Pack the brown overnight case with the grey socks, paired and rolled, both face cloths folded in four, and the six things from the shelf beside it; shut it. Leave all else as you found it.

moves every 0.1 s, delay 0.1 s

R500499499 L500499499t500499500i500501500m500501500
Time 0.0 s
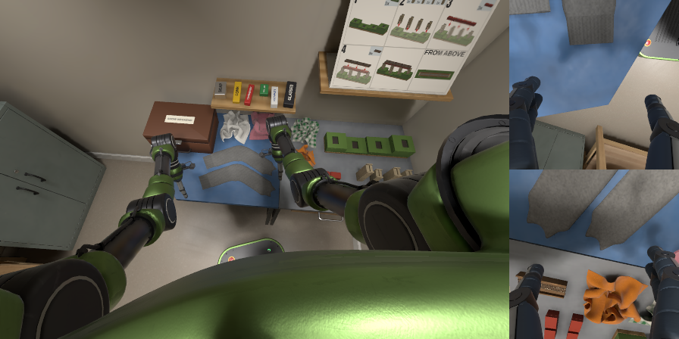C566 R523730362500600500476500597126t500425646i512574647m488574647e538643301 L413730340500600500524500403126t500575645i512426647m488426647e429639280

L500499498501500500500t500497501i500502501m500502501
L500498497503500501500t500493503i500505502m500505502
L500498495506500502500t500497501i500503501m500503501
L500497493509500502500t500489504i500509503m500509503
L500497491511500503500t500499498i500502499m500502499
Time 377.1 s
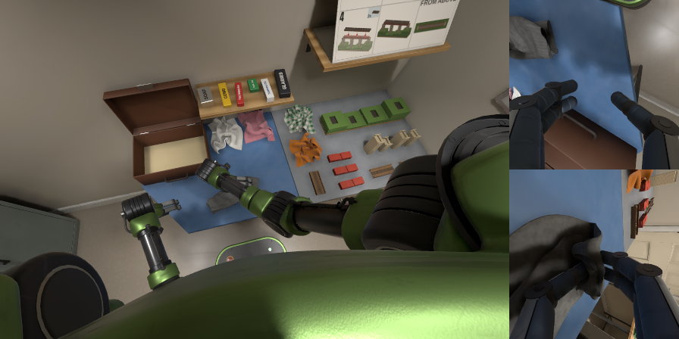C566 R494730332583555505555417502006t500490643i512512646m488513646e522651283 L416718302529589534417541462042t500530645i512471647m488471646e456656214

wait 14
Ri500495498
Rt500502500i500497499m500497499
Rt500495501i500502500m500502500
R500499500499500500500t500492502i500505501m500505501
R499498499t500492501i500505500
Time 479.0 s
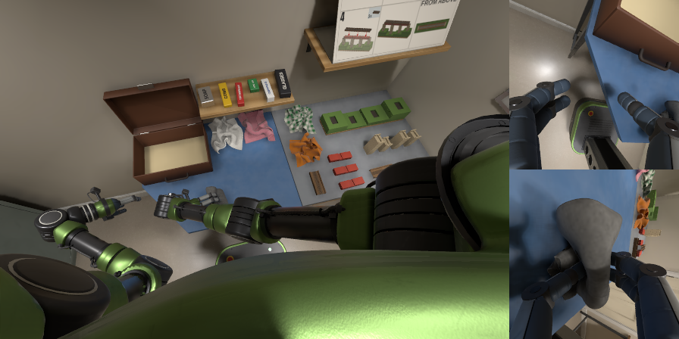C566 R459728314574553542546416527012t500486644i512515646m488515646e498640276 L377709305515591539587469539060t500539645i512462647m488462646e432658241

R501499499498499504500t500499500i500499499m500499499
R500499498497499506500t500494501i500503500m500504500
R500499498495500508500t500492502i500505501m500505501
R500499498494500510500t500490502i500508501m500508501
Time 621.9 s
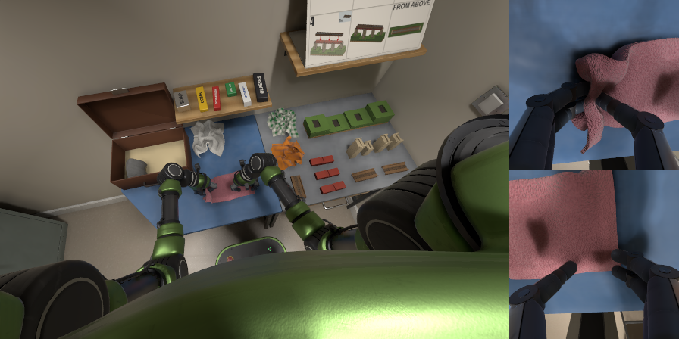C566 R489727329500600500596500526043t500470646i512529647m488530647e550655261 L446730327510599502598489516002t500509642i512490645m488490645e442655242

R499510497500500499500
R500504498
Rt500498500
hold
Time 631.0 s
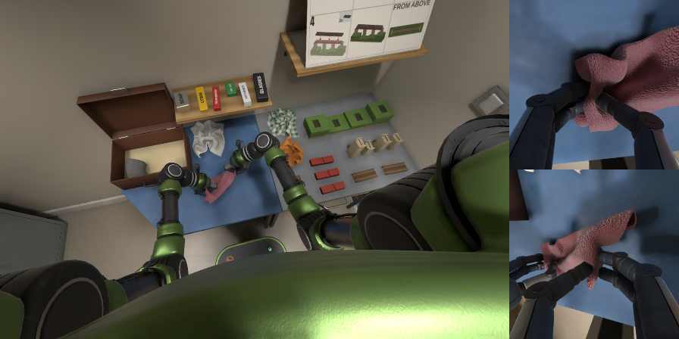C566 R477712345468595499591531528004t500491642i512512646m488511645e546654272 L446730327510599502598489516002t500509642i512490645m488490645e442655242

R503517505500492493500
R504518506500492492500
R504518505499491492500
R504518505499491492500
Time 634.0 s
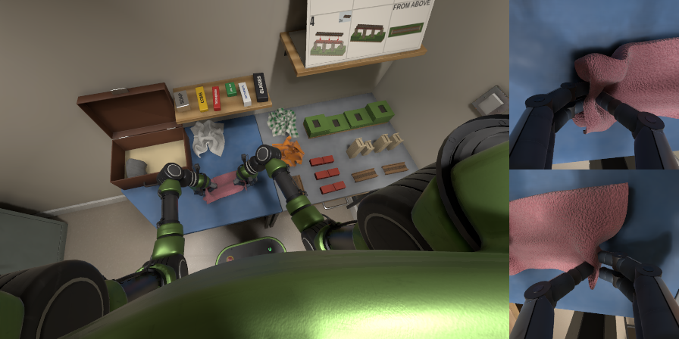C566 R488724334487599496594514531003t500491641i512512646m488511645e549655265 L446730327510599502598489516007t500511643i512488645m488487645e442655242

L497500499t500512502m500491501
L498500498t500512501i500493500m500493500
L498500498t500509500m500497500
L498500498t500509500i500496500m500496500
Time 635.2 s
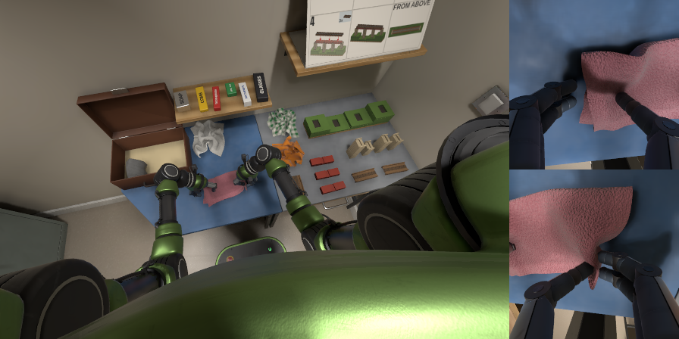C566 R488724334487599496594514531003t500492641i512512646m488511645e549655265 L443730327510599502598489516049t500536646i512470647m488470647e441655242

Lt500497500
Lt500497500
Lt500497500
Lt500497500
Lt500497500
Lt500497500
hold
Lt500498500
L501500500
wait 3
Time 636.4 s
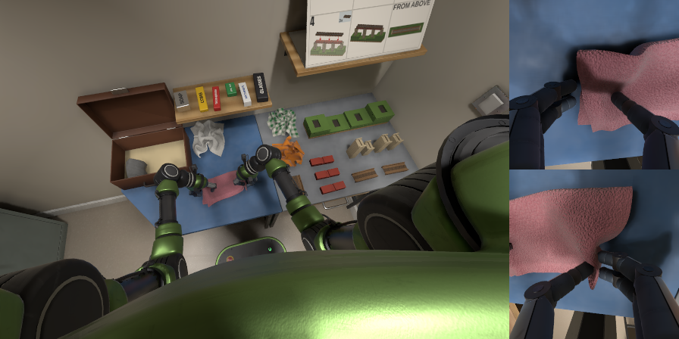C566 R488724334487599496594514531003t500492641i512512646m488511645e549655265 L443730327510599502598489516043t500530645i512470647m488470647e441655242

L501493498499499502500
L501486498499498504500
L502483497499497505500t500500499
L503484495500497505500t500501500
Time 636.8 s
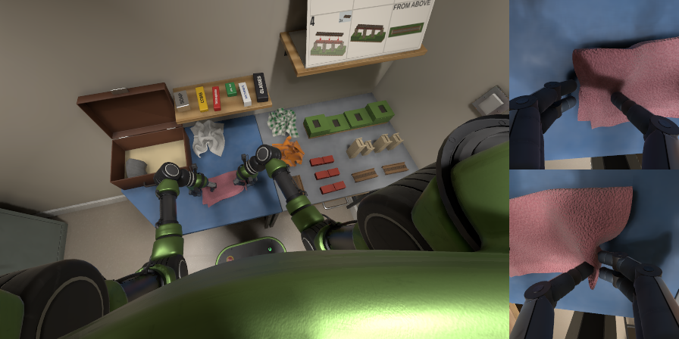C566 R488724334487599496594514531003t500492641i512512646m488511645e549655265 L443728326508600501598492517043t500530645i512470647m488470647e442655241

L505487492499497505500
L506489489499496505500
L508492486499496505500
L509495483499496505500
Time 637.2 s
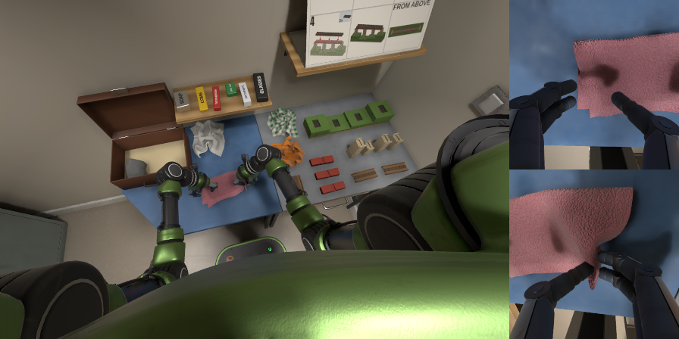C566 R488723334487599496594514531003t500492641i512512646m488511645e549655265 L445723324502600500598498521044t500531645i512470647m488470647e443655237

L507497487
hold
hold
hold
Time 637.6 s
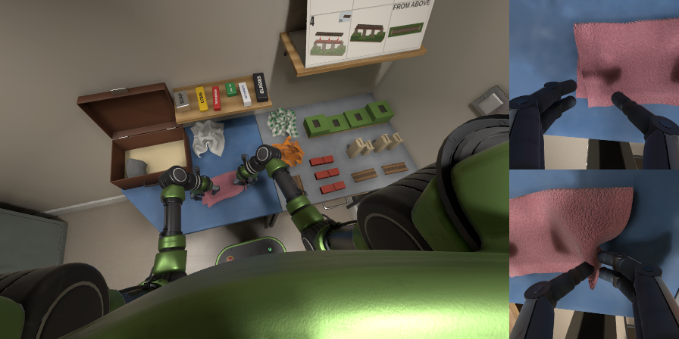C566 R488723334487599496594514531003t500492641i512512646m488511645e549655265 L447723320498600499597502524044t500531645i512470647m488470647e444655232

L500499499
hold
L505500497500498500500
L514502494498494500500
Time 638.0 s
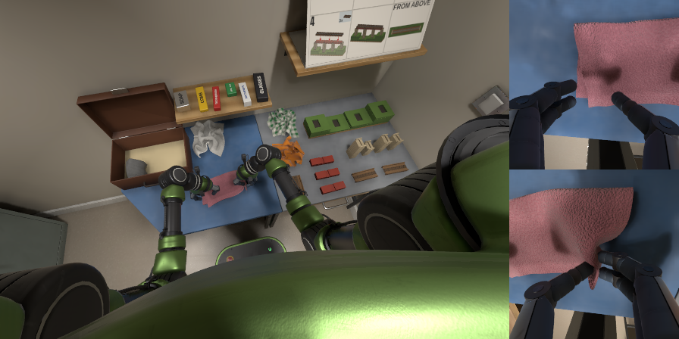C566 R488724334487599496594514531003t500492641i512512646m488511645e549655265 L447722320498600499597502524044t500531645i512470647m488470647e444655232

L520504491497491500500
L521506491497489499500
L518508492497489499500
L514510494497489499500
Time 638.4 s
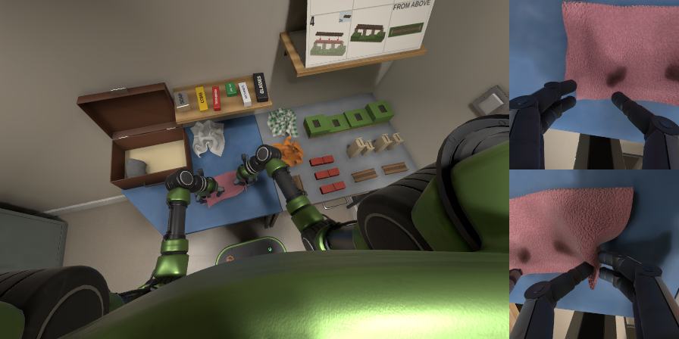C566 R488723334487599496594514531003t500492641i512512646m488511645e549655265 L453724318499600496594503534044t500531645i512470647m488470647e444655229

L509513496497491499500
L505516498498494500500
L502514499499496500500
L501509499
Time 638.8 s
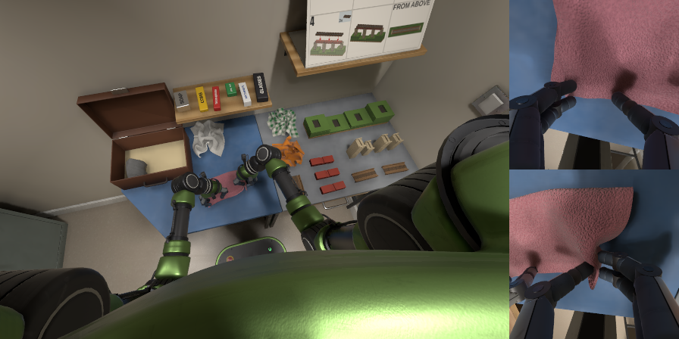C566 R488724334487599496594514531003t500492641i512512646m488511645e549655265 L456729317500600492590504543044t500531645i512470647m488470647e444655229

hold
hold
hold
Lt500501500
hold
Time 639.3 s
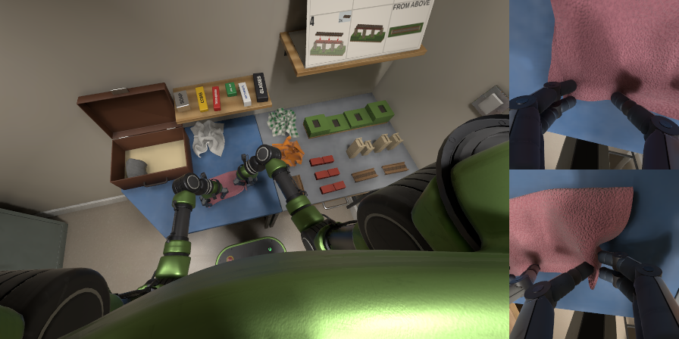C566 R488724334487599496594514531003t500492641i512512646m488511645e549655265 L456730317500600493590503544043t500530645i512470646m488470647e444655229

Lt500502501
L500502498
hold
L500503498
Lt500502501
Lt500503501
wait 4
Lt500503500
Lt500504500
Li500500501
hold
hold
L501502499t500498500i500502500m500503499
Lt500490498i500508498m500509498
L502503499t500481494i500515496m500516496
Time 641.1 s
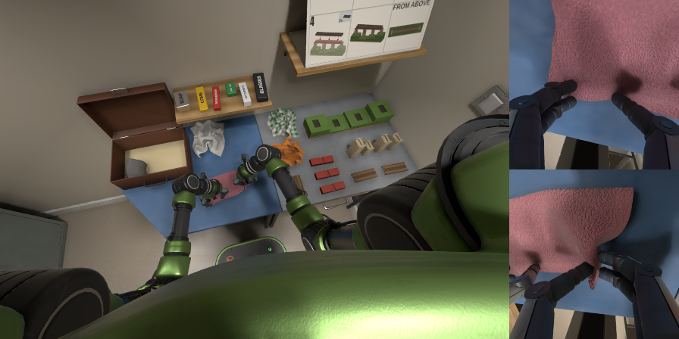C566 R488724334487599496594514531003t500492641i512512646m488511645e549655265 L456730317500600493590503544043t500530645i512471647m488471646e444655229

L502503499t500472489i500522493m500521493
L502502500t500476490i500520494m500519494
L503501500t500487496i500513497m500512497
L503501500t500497501i500506500m500505500
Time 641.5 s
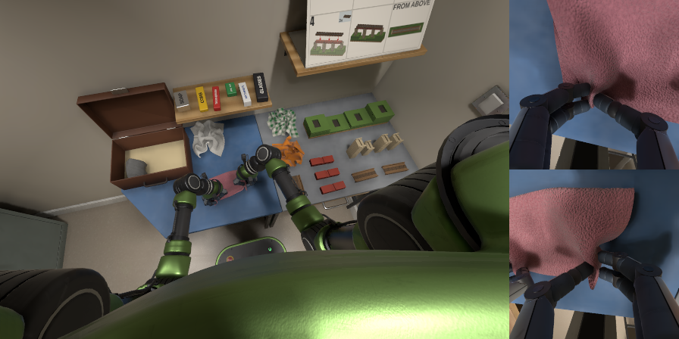C566 R488723334487599496594514530003t500492641i512512646m488511645e549655265 L456731317500600492590504544001t500507637i512489641m488490641e444655229

L503502500t500500503i500502501m500501501
L503502500t500501503i500501501m500501501
L503503500t500503503i500500501m500500501
L503503500t500501502i500502501m500502501
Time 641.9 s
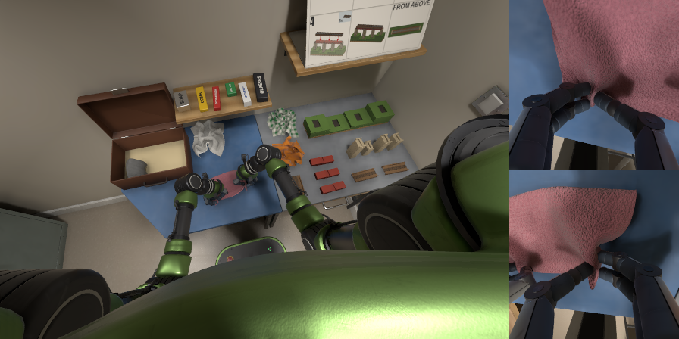C566 R488723334487599496594514531003t500492641i512512646m488511645e549655265 L457731318500600493590504544003t500508641i512489643m488489644e444655230

hold
L503503500t500495499i500506500m500506499
L503503500t500493497i500508498m500508497
L503503500t500486493i500513496m500513494
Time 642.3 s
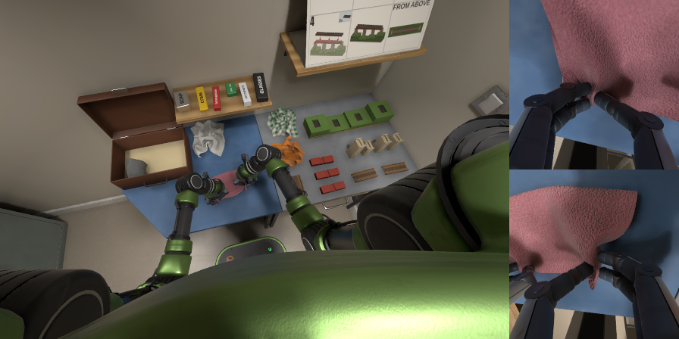C566 R488724334487599496594514531003t500492641i512512646m488511645e549655265 L458731318500600493590504544002t500508642i512489643m488490645e444655230

L503503500t500486493i500514496m500513495
L503503500t500483491i500516494m500515493
Lm500515493
Lt500482490i500516494m500515493
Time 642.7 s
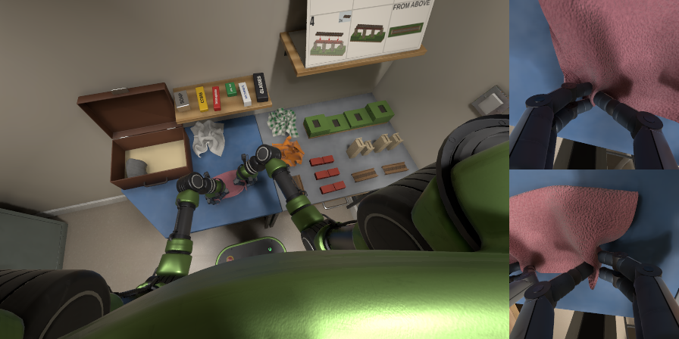C566 R488724334487599496594514531003t500492641i512512646m488511645e549655265 L459731318499600493590504544000t500507641i512491643m488492644e444655231

hold
L501503499
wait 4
L501503499
hold
hold
R502496499501501500500 L501496499501502499500
R504491499502503501500 L500489499503503499500
R506484498504504501500 L499478500506504498500i500516493
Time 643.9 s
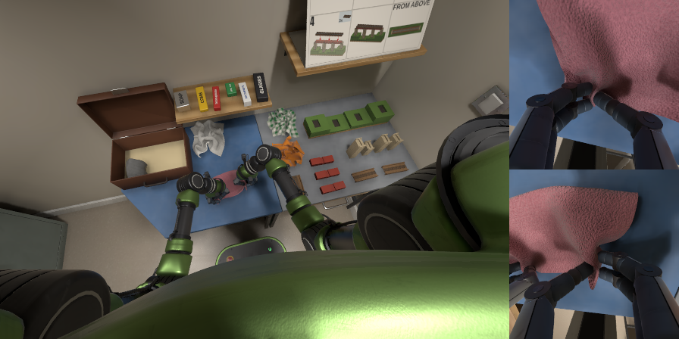C566 R489723334487599496594514530003t500492641i512512646m488511645e549655265 L459730318500600493590503543000t500507641i512491644m488492644e444655231

R507479497505505502500 L498468500508505497500i500516493m500515493
R507473497505506502500 L497461500510505497500t500482490
R507470496505506502500 L496458502510504497500
R507466497506506502500 L496457504510503497500
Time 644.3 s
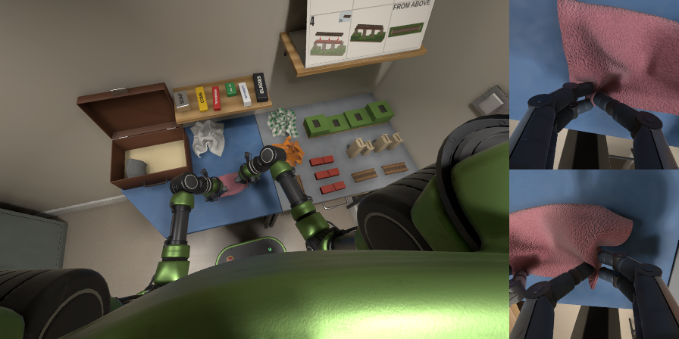C566 R491715334485599503596514525003t500492641i512512646m488511645e551655259 L458720319503600503592496538000t500507641i512492644m488493644e444655225

R506465497506506502500 L495457506510503496500i500516492
R505465497506506502500 L495459507510503497500
R504466497505506502500 L495462507509503497500
R503471496504505501500 L495468506508503498500
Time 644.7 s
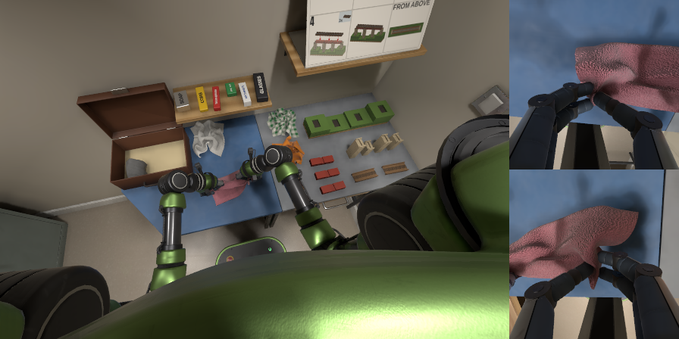C566 R493704333483598511597515519003t500492641i512512646m488511645e554655253 L457705321507599515593488534000t500507641i512492644m488493644e445654222

R502476497503503501500 L496475504506502498500
R501486498 L497485502
R501493499501501500500
hold
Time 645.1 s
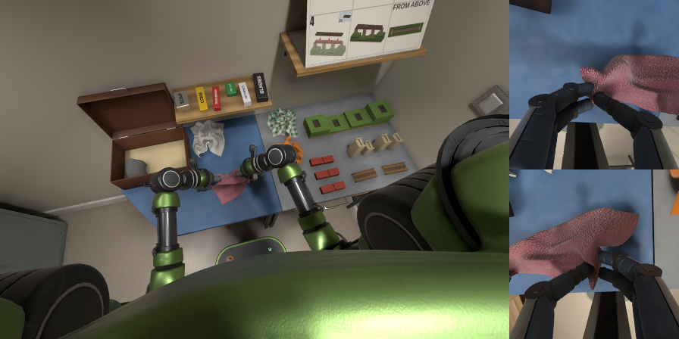C566 R493696333482597514597516516003t500492641i512512646m488511645e556654250 L456697323510597521594484531000t500507641i512492644m488493644e445654221

hold
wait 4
R497494500 L496493500501500500500
R493487500501500500500 L491485501
R486479500502500501500 L485476501502500501500
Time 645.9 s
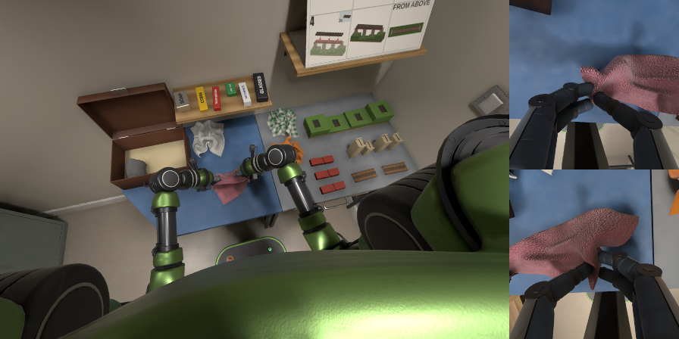C566 R493696333482597515598515516003t500492641i512512646m488511645e556654249 L455697323510597521594484531000t500507641i512492644m488493644e445654221

R480475500503499501500 L479473500503500502500
R473476498 L472474498
R468480497502500500500 L467478497502500501500
R465485495 L463484496
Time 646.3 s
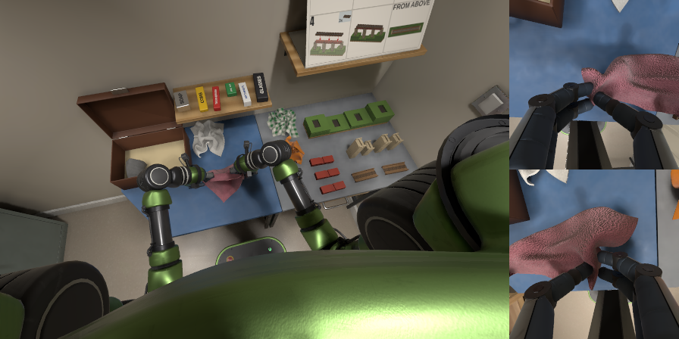C566 R487688333481597517597516517003t500491641i512512646m488511645e555655252 L449688324509597524594484530000t500507641i512492644m488493644e446654222

R464489494 L463489495
R467493494 L467493494
R473497495 L473496494
R483499496 L483498496
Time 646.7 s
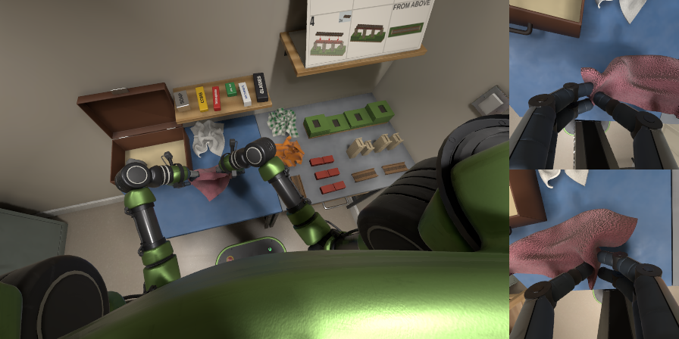C566 R475684331482597518597516516003t500491641i512512646m488511645e553655258 L437684322509596525594484530000t500507641i512492644m488493644e447655226

L492499497m500515493
hold
hold
hold
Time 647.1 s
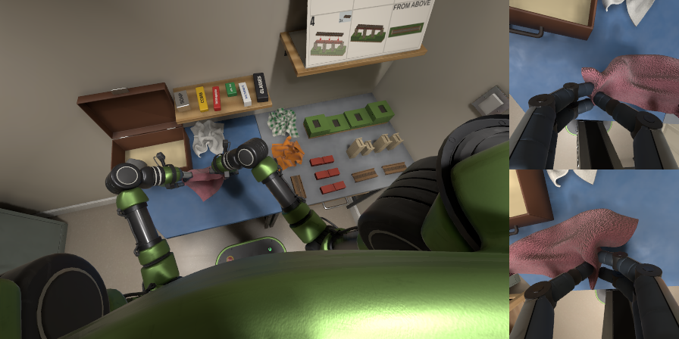C566 R470684331481597518597516516003t500491641i512512646m488511645e552655260 L433683321509597525594484530000t500507641i512492644m488493644e447655227

hold
hold
hold
hold
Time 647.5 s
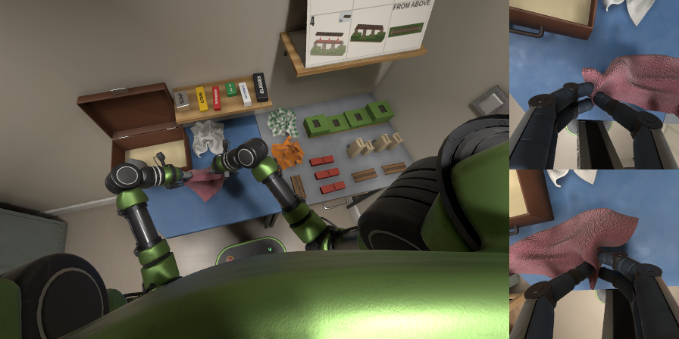C566 R470684331481597518597516516003t500491641i512512646m488511645e552655260 L432683321509597525594484530000t500507641i512492644m488493644e447655227

hold
hold
hold
hold
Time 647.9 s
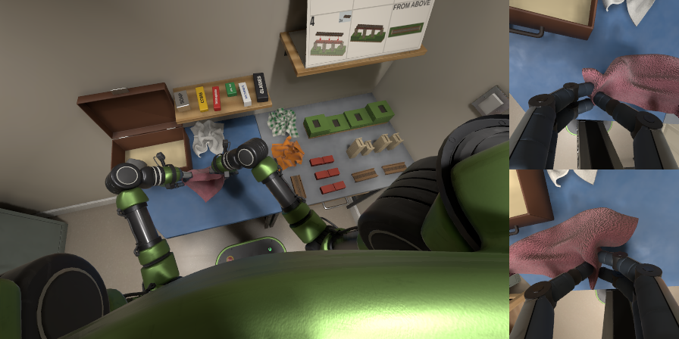C566 R470684331481597518597516516003t500491641i512512646m488511645e552655260 L433683321508597525594484530000t500507641i512492644m488493644e447655227

hold
hold
hold
hold
